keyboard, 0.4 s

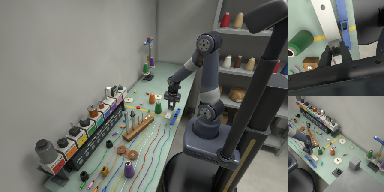R 185 730 900, -1 100 -1, 92 0 -39, 24. Base. Camera 830, -1 57 82, 100 2 0

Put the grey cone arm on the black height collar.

> d19 r12 w95 x24
